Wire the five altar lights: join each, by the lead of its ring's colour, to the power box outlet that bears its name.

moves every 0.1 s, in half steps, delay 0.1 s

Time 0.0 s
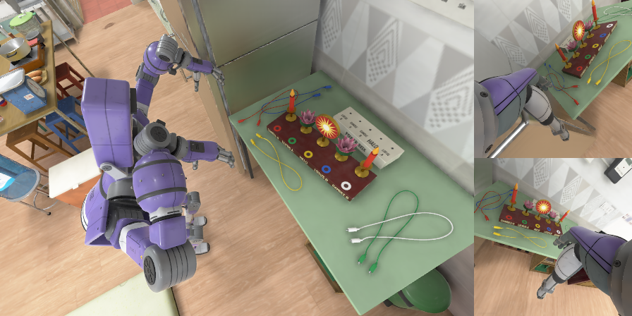C558 R456653337500600500599500517096t515488623i521606624m504606625r487607622e442629262 L444665440500600500402500483096t515512623i521394624m504394625r487393622e369661467

hold
L490496491500504500500
L475490474500508500500
L458484459500514500500
L447478446500522500500
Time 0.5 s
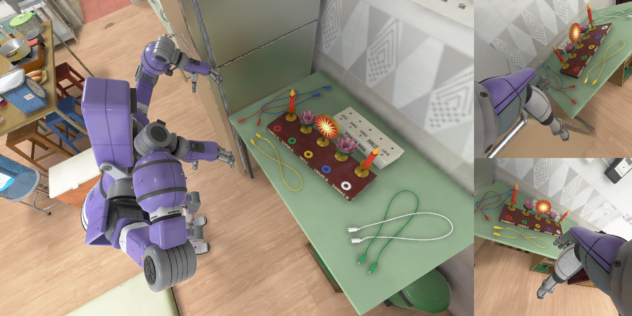C558 R456653337500600500599500517096t515488623i521606624m504606625r487607622e442629262 L441663436500600500401500486096t515512623i521394624m504394625r487393622e368661467

L442476442500528500500
L444476443499530501500
L444476443499532501500
L444476443499534501500
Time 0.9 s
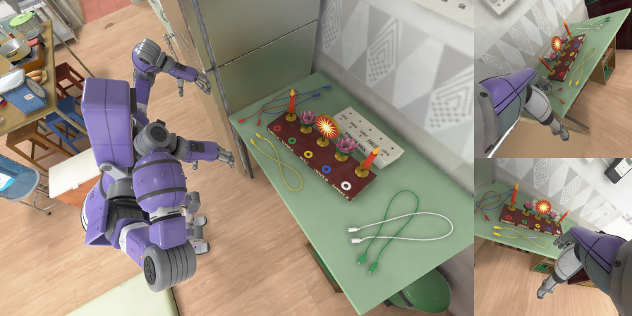C558 R456653337500600500599500517096t515488623i521606624m504606625r487607622e442629262 L429659425500600500400500506096t515512623i521394624m504394625r488393622e366660467

L444476443500534500500
L444476443500532500500
L445478445499530501500
L448478447499526501500e521484498
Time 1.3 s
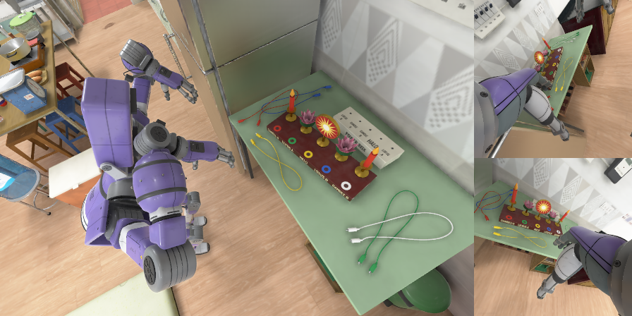C558 R456653337500600500599500517096t515488623i521606624m504606625r487607622e442629262 L417654413501600501404501529096t515512623i521394624m504394625r488393622e367658467

L454480453499520501500e520480496
L461484459499514501500
L475490474499508501500
hold
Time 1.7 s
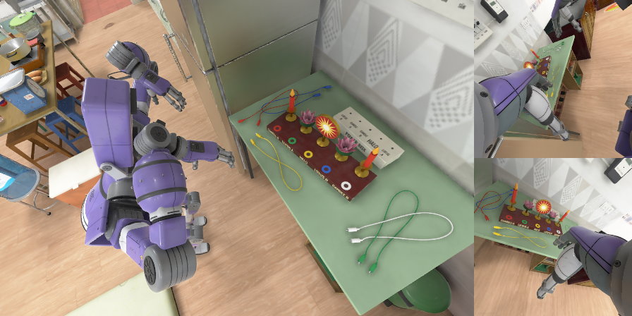C558 R456653337500600500599500517096t515488623i521606624m504606625r487607622e442629262 L408650404500600500409500541096t515512623i521394624m504394625r488393622e371654466

L497500497
L500500500
hold
R500496500e506502503 L500494500
R497482500e513502509 L499484499e518488498
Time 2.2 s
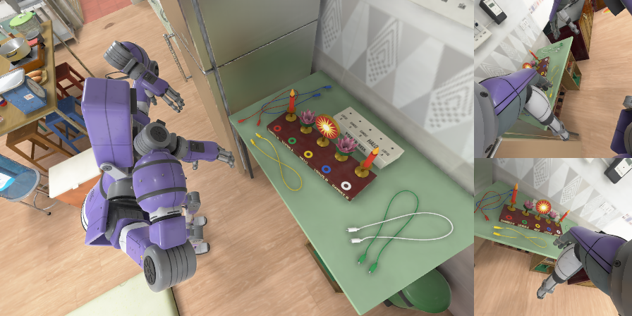C558 R456653337500600500599500517096t515488623i521606624m504606625r487607622e442629262 L408650403500600500409500542096t515512623i521394624m504394625r487393622e372653466

R497466500e516494515 L499468499e528476496
R500454500e515484516 L500456500e531466493
R500444500e509476517 L500444500e529456492
R500452500e506474514 L500452500e522460493
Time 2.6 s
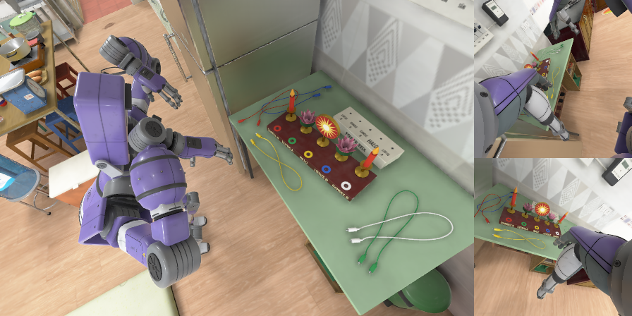C558 R456647337500600500599500517096t515488623i521606624m504606625r487607622e445628264 L407644403500600500409500542096t515512623i521394624m504394625r487393622e377649465

R500458500500500497500e503472508 L500458500501500499500e513462495
R500458500e502468507 L500456500e508460497
R500456500500500500500e502466507 L500454500e507458495
R500456500e502466507 L500456500e506460497
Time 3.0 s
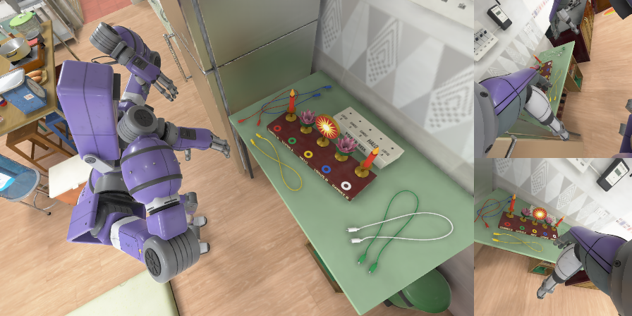C558 R456636337501600500599499517096t515488623i521606624m504606625r487607622e446621266 L407633403501600500409501542096t515512623i521394624m504394625r487393622e380640464

R501456501e500466506 L500456500e504458496
R501464501e500468503 L503462500e500464497
R503480500e499478499 L503478500499500501500e494478500
hold
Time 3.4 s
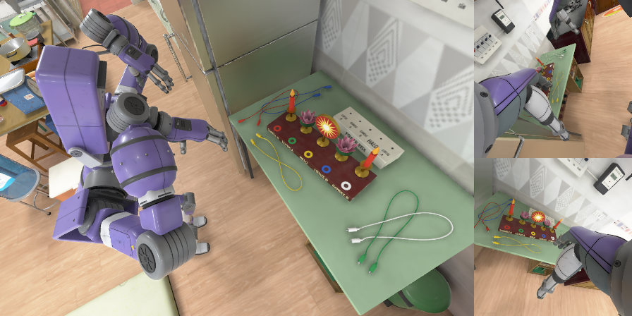C558 R456628337500600500599500517096t515488623i521606624m504606625r487607622e446614268 L408624403501600500409501542096t515512623i521394624m504394625r487393622e381631463

R501502499499500501500
R500500500 L500500500
hold
hold
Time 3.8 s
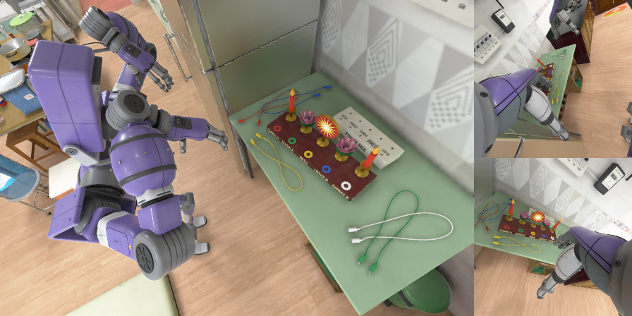C558 R456627337499600500598501517096t515488623i521606624m504606625r487607622e446613267 L408624403500600500409500542096t515512623i521394624m504394625r487393622e380631463

hold
Ri498500500m500487500r500495501
Ri496500500m500461491r500472499
Ri495500500m501443468r501440477
Rm502453453r502441452
Ri498500500m502476459r505465451
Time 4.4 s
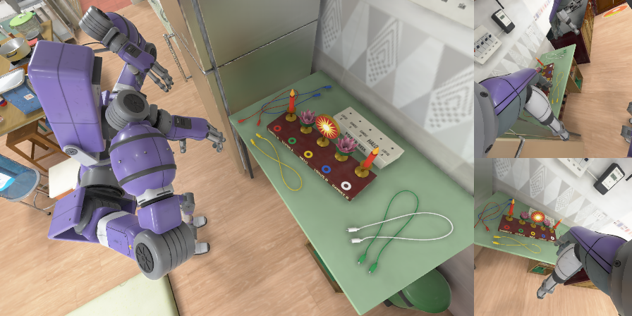C558 R456627337499600500598501517084t515488623i518606624m504568616r485575620e446613268 L408623403500600500409500542096t515512623i521394624m504394625r487393622e380631463

Rm501494478r502491467
Rr500499487
Rr500500494
hold
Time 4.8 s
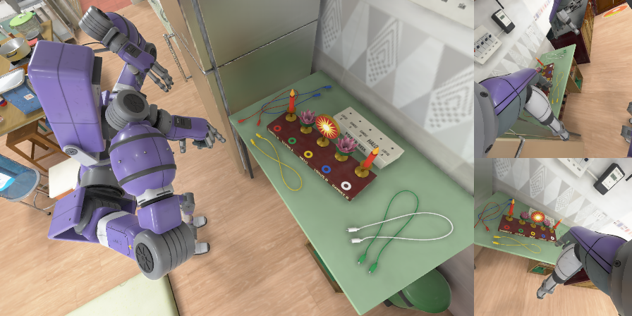C558 R456627337500600500598500517072t515488623i516605624m506544575r490540569e446613268 L408623403500600500409500542096t515512623i521394624m504394625r487393622e380631463

R500500500501500501500
R499500501504502504500
R497502503509504508500
R496502504510506512500
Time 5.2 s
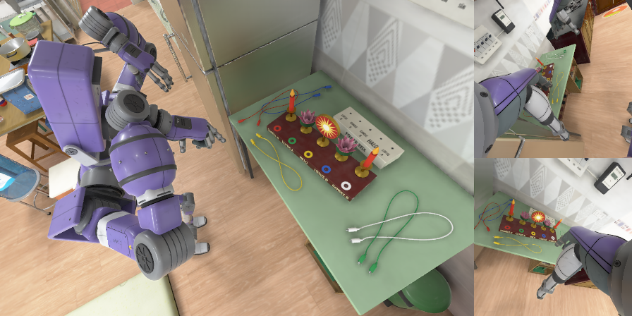C558 R456627337498600501599501517072t515488623i516605624m506544575r490540566e446614267 L408623403500600500409500542096t515512623i521394624m504394625r487393622e380631463

R493502505515508516500
R490502508517510520500
R490502508521512525500e508522500
R489500509523514529500e511528502
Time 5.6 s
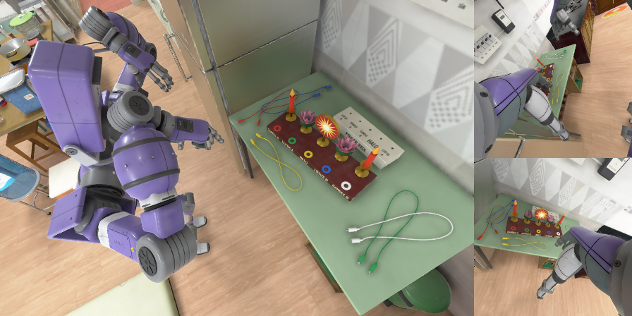C558 R455627339489599510599509513072t515488623i516605624m506544575r490540566e446616266 L408623403500600500409500542096t515512623i521394624m504394625r487393622e380631463

R489498509526516534500e510530501
R488498508526518540500e507530495
R486494506528522544500e507532495
R486488506529524548500e507536495
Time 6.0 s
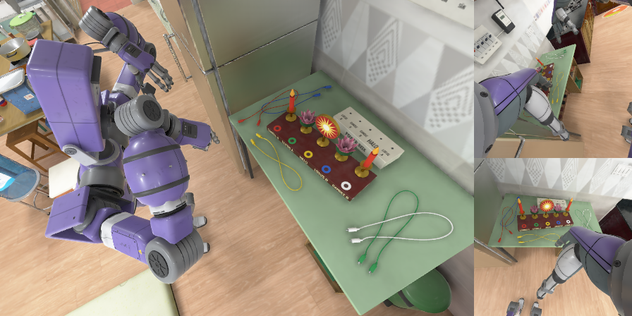C558 R451627341467589531594533505072t515488623i516605624m506544575r490540566e448622266 L408623403500600500409500542096t515512623i521394624m504394625r487393622e380630463

R489484503531526555500e507540495
R490480499530526559500e505544494
R493474493528526564500e504546493
R495468487527528571500e502550491
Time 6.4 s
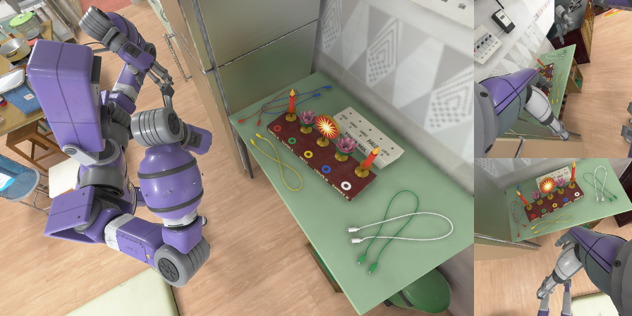C558 R448623343445563556575566499072t515488623i516605624m506544575r490540566e450630265 L408623403500600500409500542096t515512623i521394624m504394625r487393622e380630463

R500464479525526577500e499552489
R506460470524526581500e498554490
R514458458521524587500e495558490
R520456448521520592500e492560488
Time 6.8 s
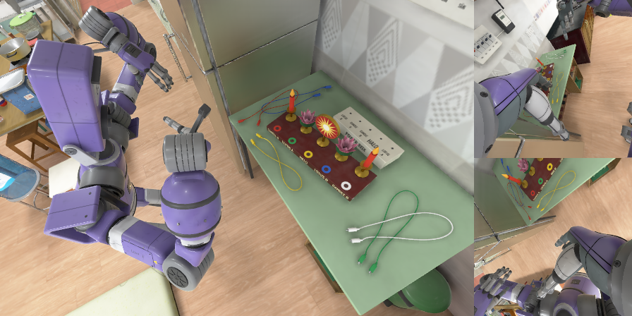C558 R447613340437517576530595504072t515488623i516605624m506544575r490540566e450641263 L408623403500600500409500542096t515512623i521394624m504394625r487393622e380630463

R528456434519514595500e488560486
R537458418518510603500e485564487
R548462397518504603500e478566483
R563470365522500609500e473566476
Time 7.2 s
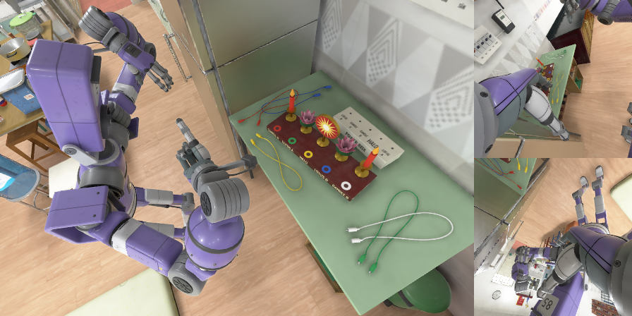C558 R454602326453466581463591517072t515488623i516605624m506544575r490540566e447653260 L408623403500600500409501542096t515512623i521394624m504394625r487393622e380630463

R580484329528496609500e463564469
R591506305533500598500e459554462
R591526299535510575500e458534457
R582540309533526549500e463516455
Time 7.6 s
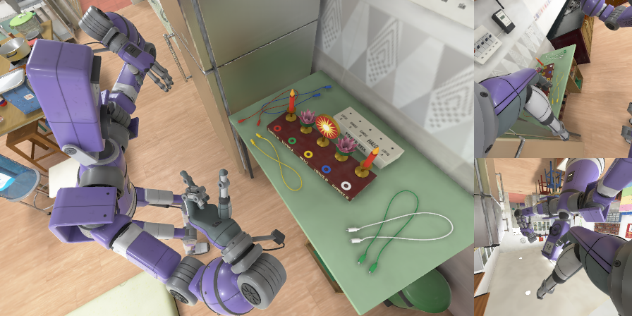C558 R471598292495430571412537529072t515488623i516605624m506544575r490540566e440666253 L408623403500600500409501542096t515512623i521394624m504394625r487393622e380630463

R570548323528540531500
R553552335522548520500
R542560330519556518500
R528574320517564520500
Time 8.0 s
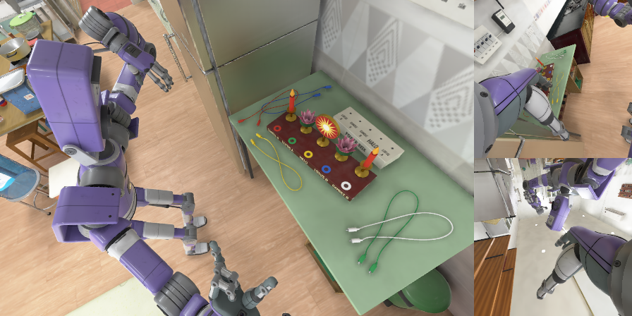C558 R486605258527421555414506551072t515488623i516605624m506544575r490540566e432667244 L408623403500600500409501542096t515512623i521394624m504394625r487393622e380630463

R521596302514578529500
R516604307507586539500e430502447
R515594344499580543500
R517584372492572544500
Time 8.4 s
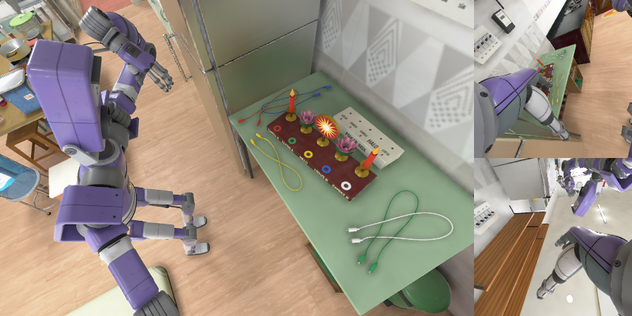C558 R493625213565426519456483588072t515488623i516605624m506544575r490540566e421665232 L408623403500600500409501542096t515512623i521394624m504394625r487393622e380630463

R516572390485566543500
R511562399479560541500
R505554402473558538500
R501546404471558535500
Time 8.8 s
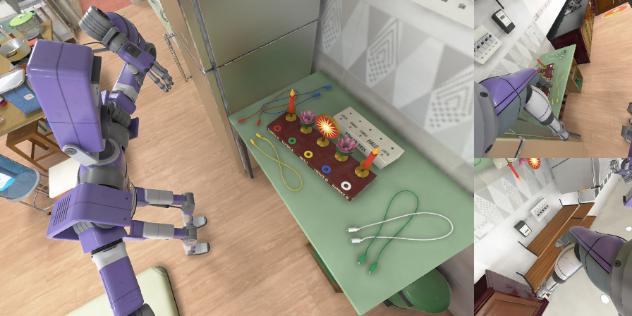C558 R496641188585450487506486599072t515488623i516605624m506544575r490540566e407667225 L408623403500600500409500542096t515512623i521394624m504394625r487393622e380630463

R497538405466556534500
R493528410462554533500
R493516413458554532500e458472481
R496500415462554527500e462468485
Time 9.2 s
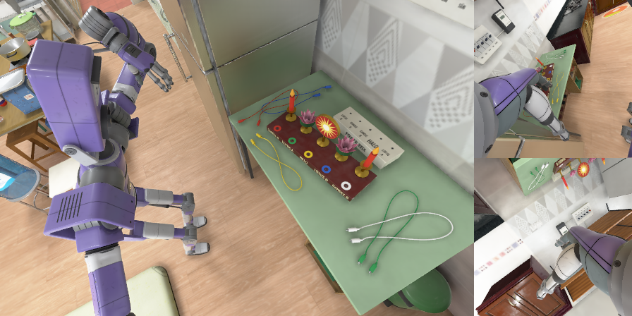C558 R495649169586463466540509591072t515488623i516605624m506544575r490540566e398664221 L408623403500600500409500542096t515512623i521394624m504394625r487393622e380630463

R502482426475554518500e474474487
R509466440497552503500e484486494
R511456456520548483500
R506450467539544466500
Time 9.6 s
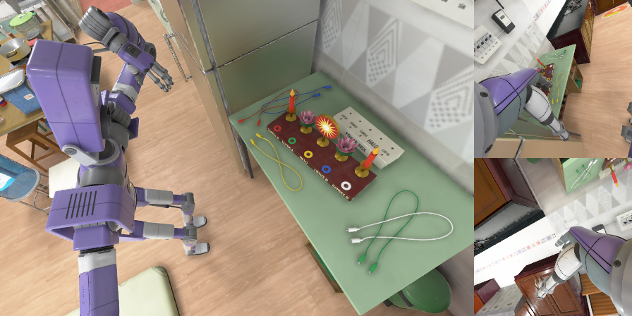C558 R494648152574467441567534566072t515488623i516605624m506544575r490540566e392659218 L408623403500600500409500542096t515512623i521394624m504394625r487393622e380630463

R499452477553538454500
R495454487561532445500
R493460496565526440500
R489462503568522435500e520528513
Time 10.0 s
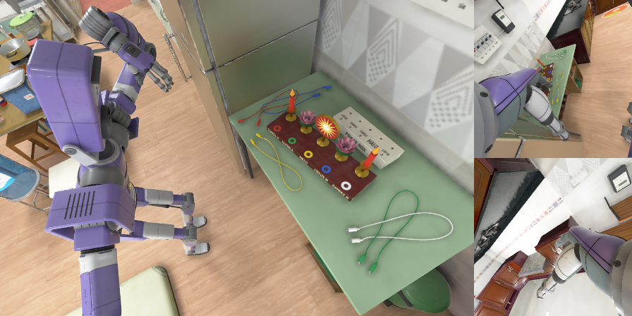C558 R493638144541478412589489544072t515488623i516605624m506544575r490540566e393661219 L408623403500600500409500542096t515512623i521394624m504394625r487393622e380630463

R485470508566518433500e519524512
R481476509563516431500e522522512
R478486507566516430500e523520513
R473496503566516430500e519514512
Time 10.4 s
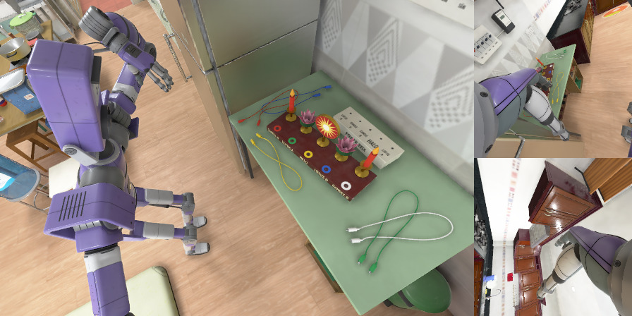C558 R490632144525509404574433513072t515488623i516605624m506544575r490540566e397666222 L408623403500600500409500542096t515512623i521394624m504394625r487393622e380630463

R467508497565516432500e513506506
R463520490563516433500e507504504
R460532485562518435500e504502501
R457540479560520441500e499498499
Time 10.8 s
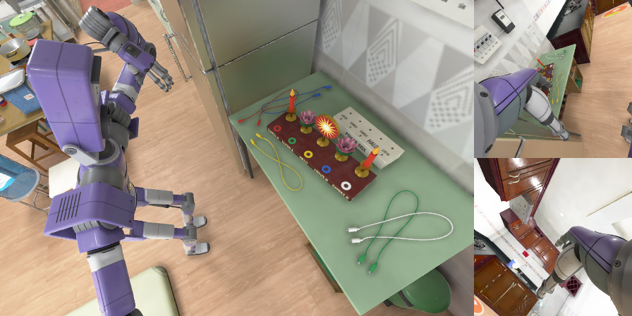C558 R483635144527541413531411467072t515488623i516605624m506544575r490540566e400668223 L408623403500600500409500542096t515512623i521394624m504394625r487393622e380630463

R454542477554522447500e494492495
R454544477549524450500e490490493
R454544477545526454500e490488493
R452544478541528458500e490490493
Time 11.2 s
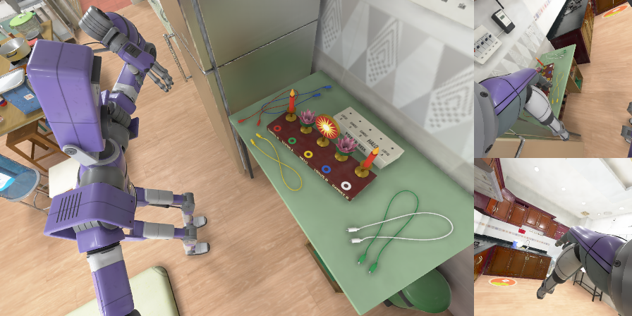C558 R474644140537560429489427433072t515488623i516605624m506544575r490540566e399668223 L408623403500600500409500542096t515512623i521394624m504394625r487393622e380630463

R454540480538528461500e488486492
R457536482534526466500e488486492
R460532485528526469500e488484492
R464530489526526472500e491488495
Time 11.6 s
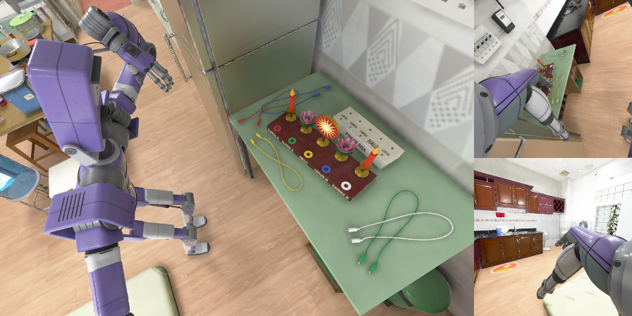C558 R465653137542567439457456421072t515488623i516605624m506544575r490540566e397665221 L408623403500600500409500542096t515512623i521394624m504394625r487393622e380630463

R466526490523524475500e493486493
R469522493520522478500e493486493
R473518494516520482500e496490496
R476516497513518485500e498492496
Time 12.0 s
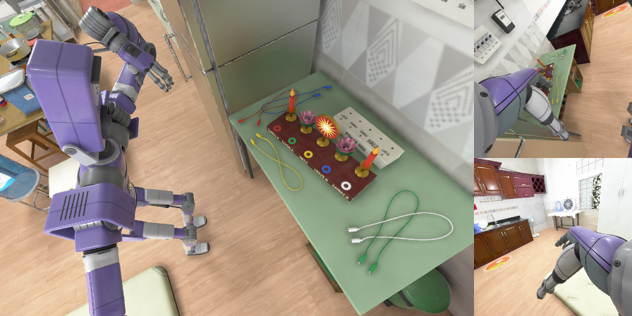C558 R458659135545568443437479425072t515488623i516605624m506544575r490540566e395663220 L408623403500600500409500542096t515512623i521394624m504394625r487393622e380630463

R480512498511516488500e496490496
R484510499509512490500e496492496
R489506498507508493500
R491506498504506496500
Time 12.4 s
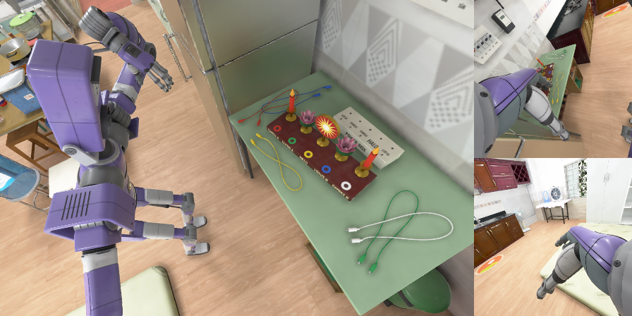C558 R454661134545569443428490431072t515488623i516605624m506544575r490540566e394661219 L408623403500600500409500542096t515512623i521394624m504394625r487393622e380630463

R496502499503504497500
hold
hold
hold
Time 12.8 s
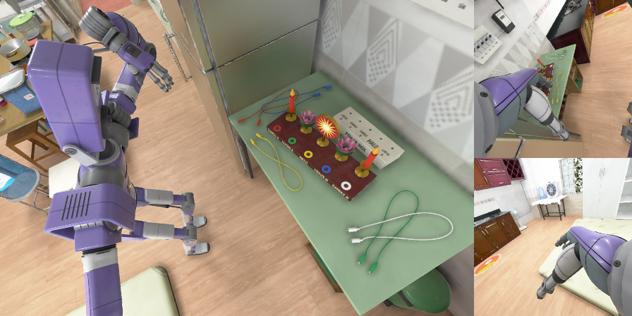C558 R452662134545569444425495434072t515488623i516605624m506544575r490540566e394661219 L408623403500600500409500542096t515512623i521394624m504394625r487393622e380630463

B501500502
B502500508
B504500515
B506500523
B509500531
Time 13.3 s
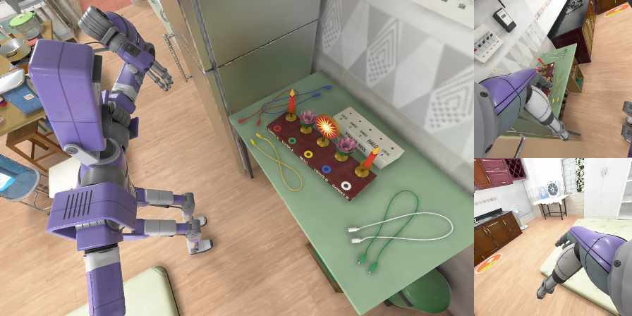C558 R457662136547569444427495432072t515488623i516605624m506544575r490540566e397661220 L407623404500600500408500540096t515512623i521394624m504394625r487393622e378630464

B511501538
R501500501 B512501544
B513501550
B515501557
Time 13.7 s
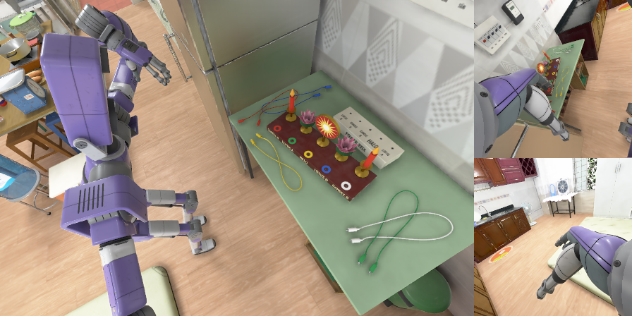C558 R482662149552569450434495425072t515488623i516605624m506544575r490540566e413661227 L404623411500600500405500530096t515512623i521394624m504394625r487393622e369630467

B517501561
B519501567
B520501571
B521501576
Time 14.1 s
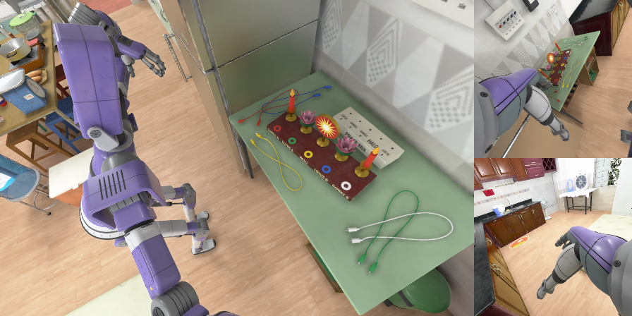C558 R520662177560569460448495415072t515488623i516605624m506544575r490540566e439661241 L397623421500600500401500513096t515512623i521394624m504394625r487393622e352630470

B522502580
B522502582
B523502585
B524502586
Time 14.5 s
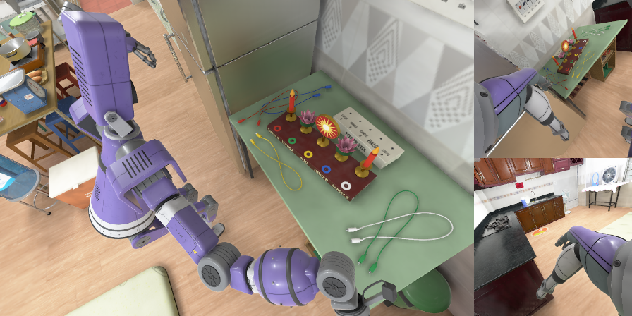C558 R561662222568569474469495405072t515488623i516605624m506544575r490540566e467661266 L386623431500600500401500490096t515512623i521394624m504394625r487393622e331630470

B524502587
B524502586
B524502587
B523502585
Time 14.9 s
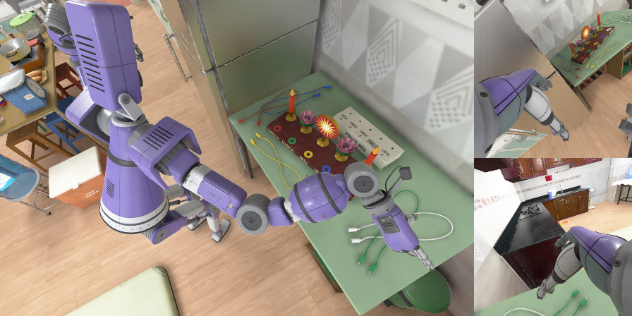C558 R593662282572569492494495400072t515488623i516605624m506544575r490540566e491661301 L371623440501600500406500465096t515512623i521394624m504394625r487393622e308630463

B523502586
B523502583
B522501578
B521501575
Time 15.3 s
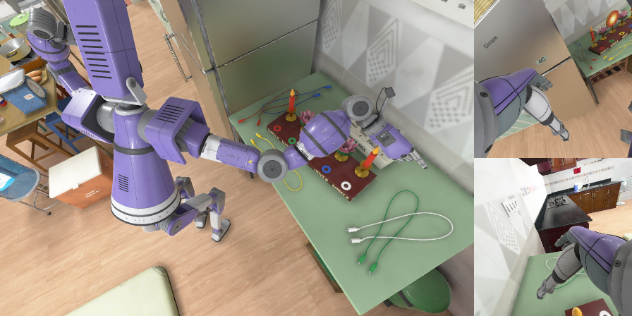C558 R608662346572569510519495402072t515488623i516605624m506544575r490540566e505661339 L354623445501600500418501443096t515512623i521394624m504394625r487393622e288630452

B520501572
B518502566
B517502561
B515501556
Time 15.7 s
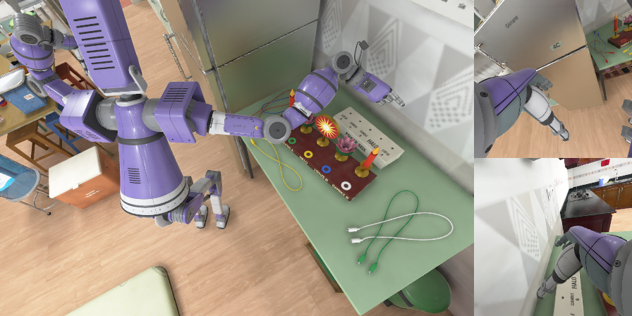C558 R609662402568569525539495408072t515488623i516605624m506544575r490540566e509661374 L340623445500600500431500427096t515512623i521394624m504394625r487393622e274630438

B513500550
B512500544
B510500536
B508501529
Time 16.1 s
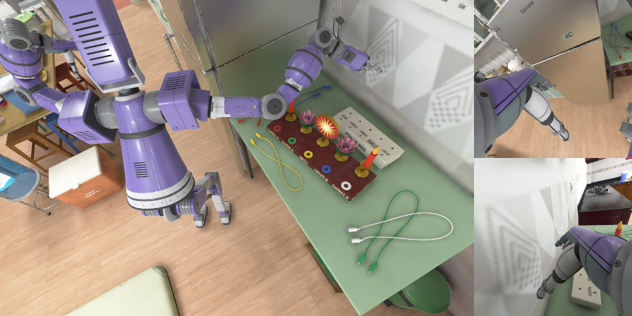C558 R602662441564569535552495415072t515488623i516605624m506544575r490540566e508661398 L330623444500600500443500418096t515512623i521394624m504394625r487393622e265630427

B506501522
B504500515
hold
hold
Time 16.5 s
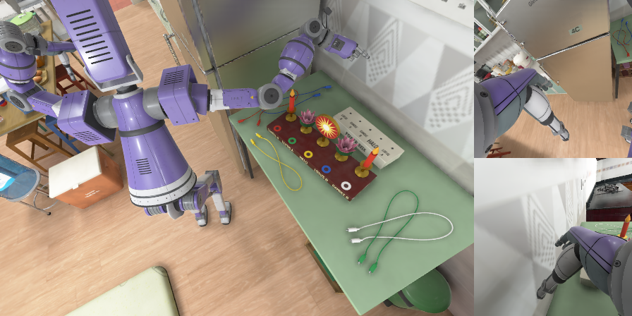C558 R597662459561569539558495419072t515488623i516605624m506544575r490540566e506661410 L325623442500600500449500414096t515512623i521394624m504394625r487393622e262630421

hold
hold
hold
hold
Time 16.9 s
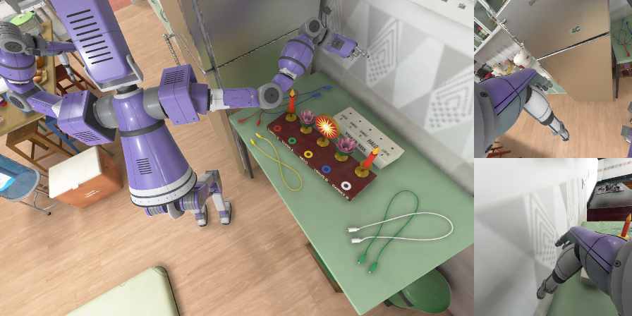C558 R597662459561569539558495419072t515488623i516605624m506544575r490540566e506661410 L325623442500600500449500414096t515512623i521394624m504394625r487393622e262630421

hold
hold
R491510513497506503500t500504501i500497501
R480522528496512504500t500509501i499491501
R464538540497518506500t500511501i500489501
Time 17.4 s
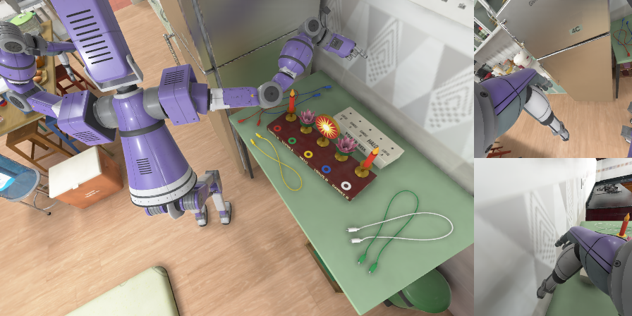C558 R595664461561570537556495417069t515490624i516604624m506544575r490540566e506661411 L325623442500600500449500414096t515512623i521394624m504394625r487393622e262630421

R447552544500520506500t500512500i500488500
R429560533506516503500t500511496i500487491
R420564516514508497500t500512489i500487485e485566481
R418568498520500493500t501512483i501489484
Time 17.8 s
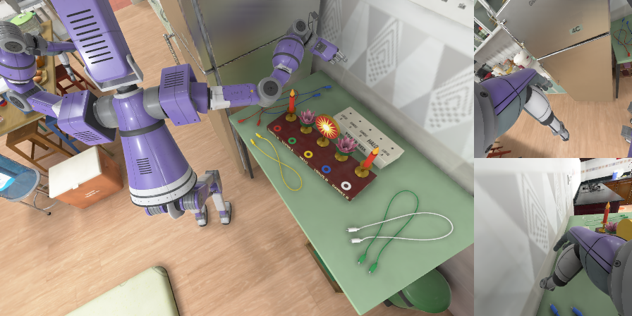C558 R584674468564571531546497411044t515505623i515585621m506544575r490540566e505661414 L325623442500600500449500414096t515512623i521394624m504394625r487393622e262630421

R420568484521496492500t500509486i501490490
R434576478515496498500t500510491i501490496
R445586480506496505500t501511497i501490499
R463590488495496514500i501495500e478540474
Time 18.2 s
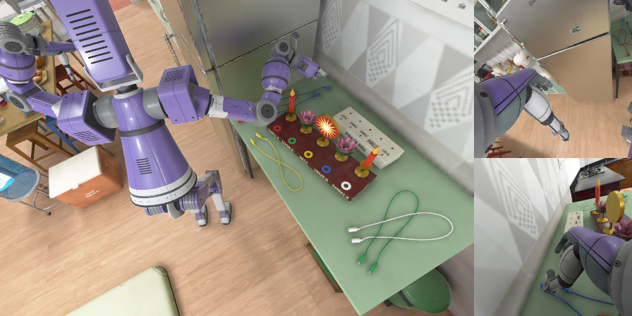C558 R568689466565564540548507412024t516519607i517572608m506544575r490540566e499679404 L325623442500600500449500414096t515512623i521394624m504394625r487393622e262630421

R473594491487496520500t501502500i501496500e487522488
R483592495481496524500t500499500i500498500
R490586499477496525500t500499500
R496576502478498524500t500503500
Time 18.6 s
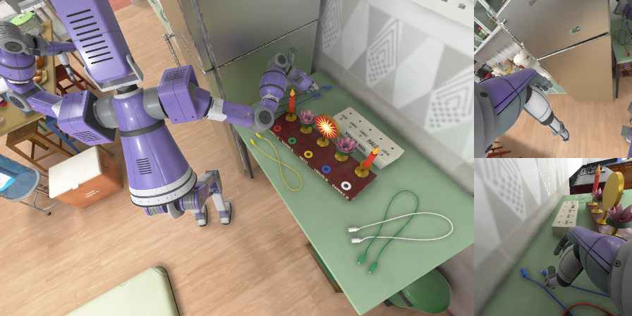C558 R562709464554576535549505413017t517523606i517567608m506544575r490540566e495686402 L325623442500600500449500414096t515512623i521394624m504394625r487393622e262630421

R499564501480498522500t500501500i500499500
R500550500482500519500t500504498i501495498m500500498r500500499
R501538501487500515500t500502500i500499500m500500499r499500500
R501520501t500504499i500497499r500500499
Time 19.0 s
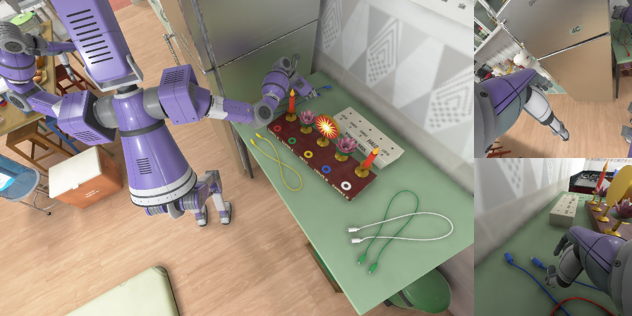C558 R562721464543587525550501413014t517525606i517566607m506544574r490540566e495686408 L325623442500600500449500414096t515512623i521394624m504394625r487393622e262630421

R500508500t500501501i499502501m500500501r500500501
hold
hold
R517500508499500504500t500499500i500501500
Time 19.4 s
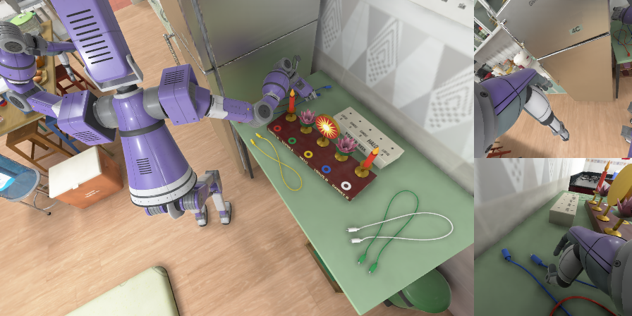C558 R562724464540589522550500413012t517528606i517566608m506544574r490540566e495686409 L325623442500600500449500414096t515512623i521394624m504394625r487393622e262630421

R535504515496500507500
R546508523495500509500
R545516522496500507500
R533528514
